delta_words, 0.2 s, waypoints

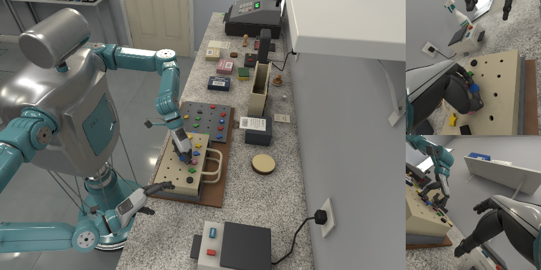R -132 705 408, 65 63 41, 52 -77 37, 96, tips 15 -12 123, 21 106 124, 4 106 125. L -76 767 614, -1 100 0, -61 -1 79, 11, tips 17 -28 107, 18 -64 108, 7 -44 65. Base. Camera 859, 0 72 70, 100 0 0

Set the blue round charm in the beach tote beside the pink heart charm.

R right 0 L down 5 tipright 1 close 3t500499499i500504498m500500501 B500500500
